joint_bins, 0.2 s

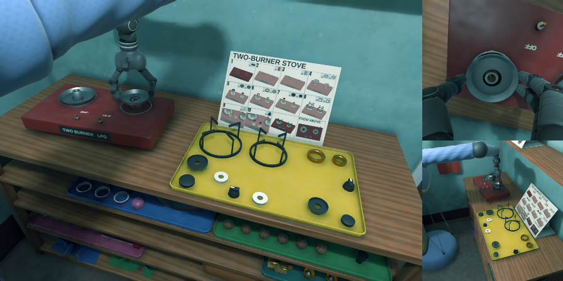R joints 98 14 -113 84 -68 9 53, 838 13 134, 1 2 -100, -30 95 2, 105, tips 0 -66 177, 15 61 178, -15 62 178. Torso joints 751. Base. Camera 14 -562 677, 75 24 -61, 33 -94 5

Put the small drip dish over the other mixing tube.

126 127 124 126 132 127 128 150 128 128 128 128 128 128 128 128 128 127 128 128 128
